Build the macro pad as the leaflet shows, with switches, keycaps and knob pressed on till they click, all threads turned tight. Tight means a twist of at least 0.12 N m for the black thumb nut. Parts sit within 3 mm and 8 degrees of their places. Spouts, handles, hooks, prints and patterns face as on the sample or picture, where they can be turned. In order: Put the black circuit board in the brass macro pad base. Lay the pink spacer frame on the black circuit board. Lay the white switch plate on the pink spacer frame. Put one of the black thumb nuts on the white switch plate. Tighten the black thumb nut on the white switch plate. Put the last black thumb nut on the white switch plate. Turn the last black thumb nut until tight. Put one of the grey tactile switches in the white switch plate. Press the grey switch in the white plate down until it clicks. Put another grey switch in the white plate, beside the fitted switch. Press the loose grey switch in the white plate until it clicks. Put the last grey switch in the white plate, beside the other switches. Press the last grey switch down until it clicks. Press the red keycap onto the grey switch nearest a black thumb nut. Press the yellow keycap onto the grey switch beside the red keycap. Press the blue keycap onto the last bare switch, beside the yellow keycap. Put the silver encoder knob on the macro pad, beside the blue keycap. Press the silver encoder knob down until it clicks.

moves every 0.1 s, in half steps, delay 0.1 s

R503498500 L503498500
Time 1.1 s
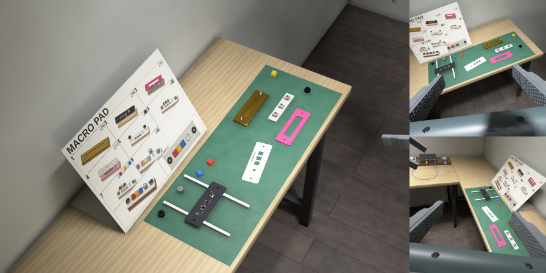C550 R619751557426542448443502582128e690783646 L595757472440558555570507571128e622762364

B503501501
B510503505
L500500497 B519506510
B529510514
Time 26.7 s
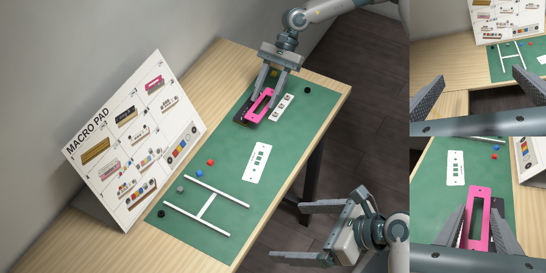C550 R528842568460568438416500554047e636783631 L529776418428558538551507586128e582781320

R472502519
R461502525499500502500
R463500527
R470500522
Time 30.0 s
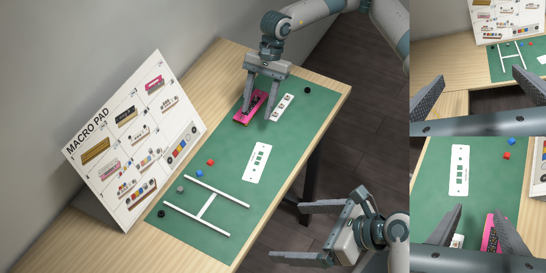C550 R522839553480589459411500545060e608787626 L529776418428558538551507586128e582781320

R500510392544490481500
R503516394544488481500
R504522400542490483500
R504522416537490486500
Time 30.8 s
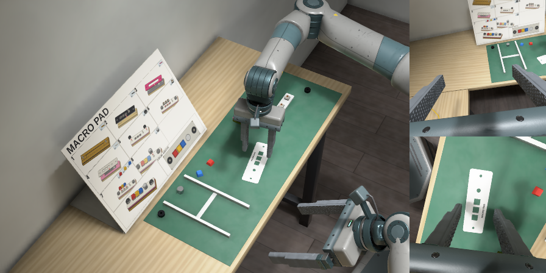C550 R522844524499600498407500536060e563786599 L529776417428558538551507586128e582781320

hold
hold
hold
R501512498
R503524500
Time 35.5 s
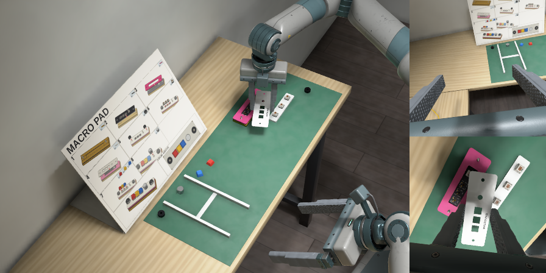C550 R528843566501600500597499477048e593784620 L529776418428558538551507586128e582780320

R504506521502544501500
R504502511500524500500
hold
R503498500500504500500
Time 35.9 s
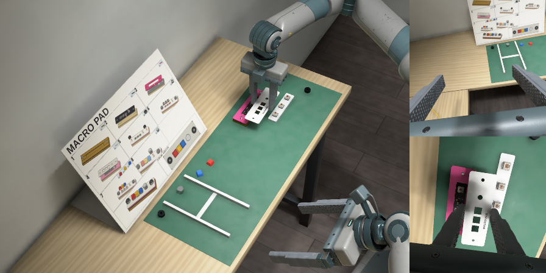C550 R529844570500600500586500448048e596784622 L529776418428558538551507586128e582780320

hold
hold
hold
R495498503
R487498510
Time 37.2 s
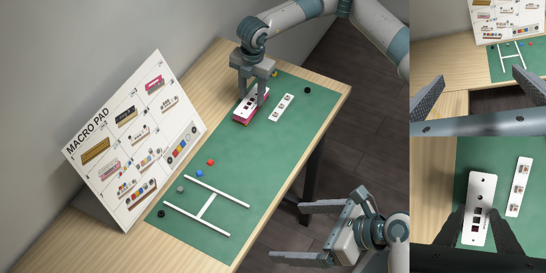C550 R521845576501600500584499446048e593784620 L529776418428558538551507586128e582780320

R501518498
R501520498
R501518498
R503516500
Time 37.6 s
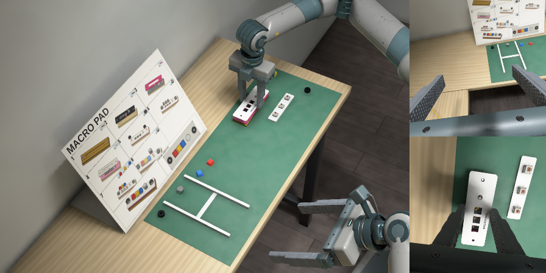C550 R521848576501600500584499446048e593785620 L529776418428558538551507586128e582780320

R503510500
hold
hold
hold
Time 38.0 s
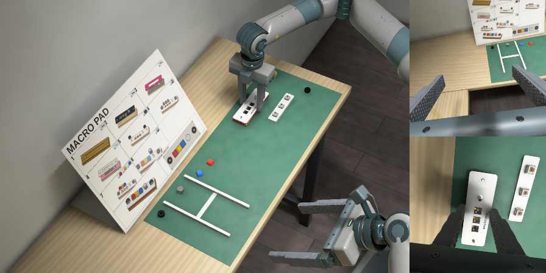C550 R521850576501600500584499446048e593786620 L529776418428558538551507586128e582780320

R501500498500500500510
R501500498500500500508
hold
hold
R501490498
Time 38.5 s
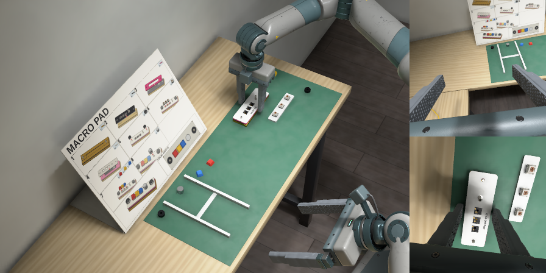C550 R521851576501600500584499446056e593786620 L529776418428558538551507586128e582781320

R503478500
R498460493499494502500
R491440482500484500500
R476438460500462500500
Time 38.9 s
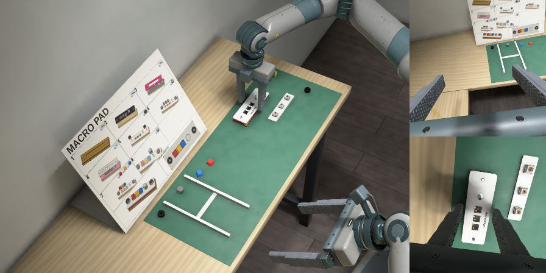C550 R521848576501600500585499447056e593785620 L529776418428558538551507586128e582780320

R456452433500434500500e427482459
R439472407500408500480e404488443
R429486391500394500500e396488431
R424490384502386501500
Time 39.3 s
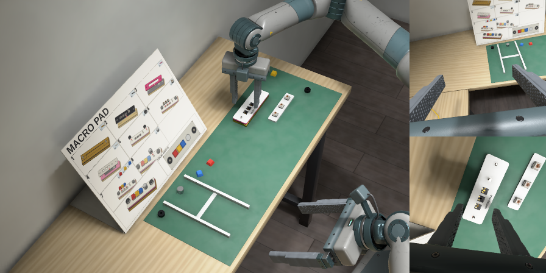C550 R515840567501600499597499475051e584783615 L529776418428558538551507586128e582780320

R424492381500384503500
R422492380500382503500
R422492380499382502500
R422494380499380502500
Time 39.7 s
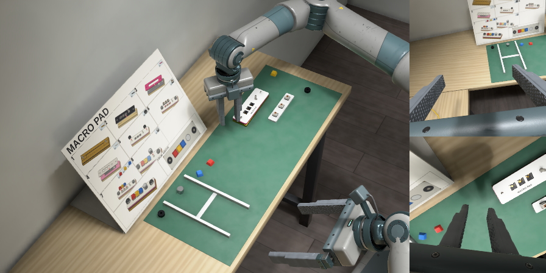C550 R502839548501600500593499538036e566782602 L529776418428558538551507586128e582780320

R422494380499380502500
R422494380499380502500
R421492382499382502500
R421492382499382502500
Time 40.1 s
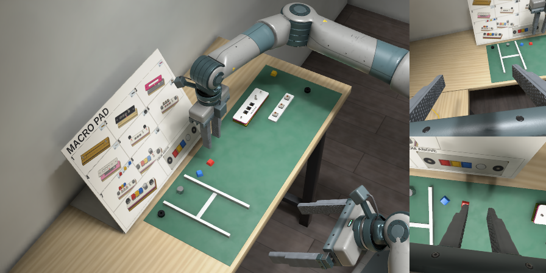C550 R489838529501600500549499587036e551781585 L529776417428558538551507586128e582780320

R421492382499382502500
R422494383499382504500
R422498383499382504500
R422506383499382504500
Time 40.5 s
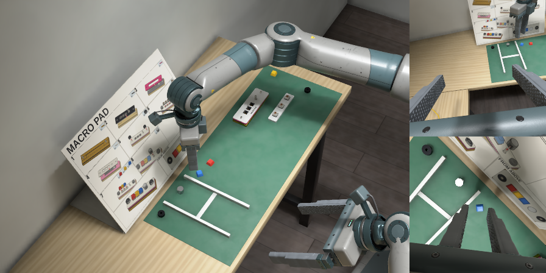C550 R475838510502600500485500599036e540780564 L529776417428558538551507586128e582780320

R424516384499384502500
R429524394499392502500
R438530408500404503500
R450528428500424503500
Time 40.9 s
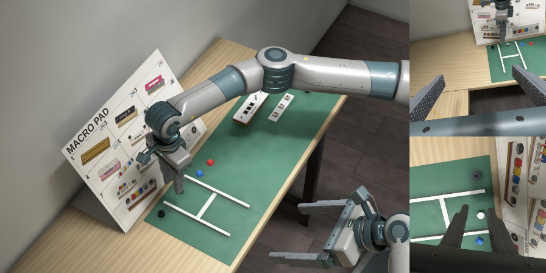C550 R463840491502600500429501570036e533780538 L529776417428558538550507586128e582780320

R466522449500446503500
R480514471500466503500
hold
hold
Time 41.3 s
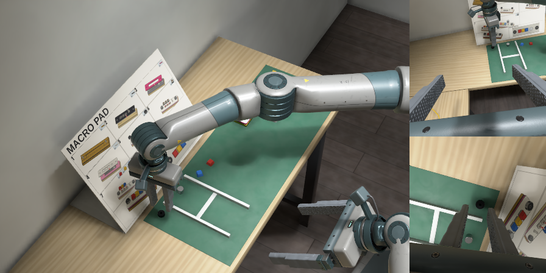C550 R456844481501600500409501541036e532781518 L529776417428558538551507586128e582780320

hold
hold
hold
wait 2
R506498505
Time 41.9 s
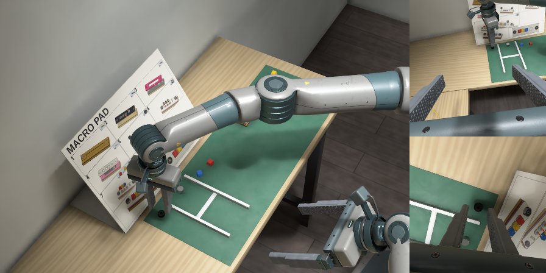C550 R455844480500600500407500538036e532781517 L529776417428558538551507586128e582780320

hold
R506498505
hold
hold
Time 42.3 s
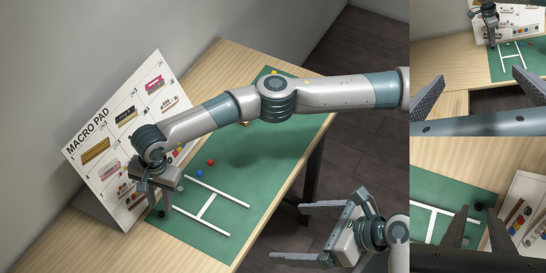C550 R455844480500600500407500538036e532781518 L529776417428558538551507586128e582780320

hold
R503512505
R502526504
R502544504
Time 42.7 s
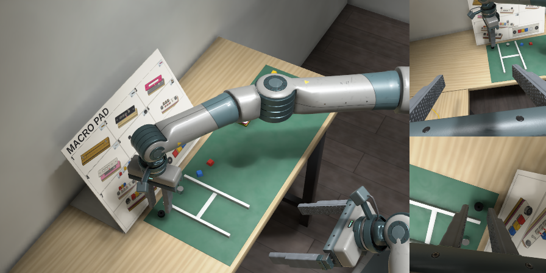C550 R455845481500600500407500538036e532781518 L529776417428558538551507586128e582780320

R500552503
R503546503499500502500
R503536503
R503520503
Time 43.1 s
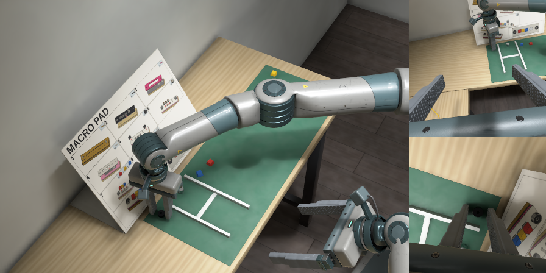C550 R455853481500600500407500538036e532786518 L529776417428558538551507586128e582780320

hold
hold
hold
hold
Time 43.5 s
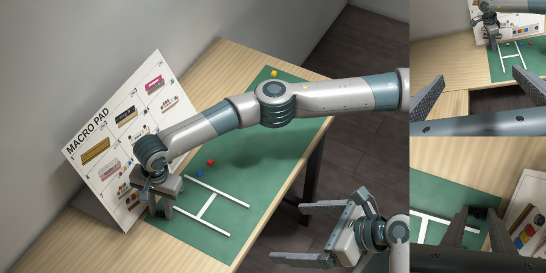C550 R455854481500600500407500538036e532787519 L529776417428558538551507586128e582780320

R504504501500500500478
hold
hold
hold
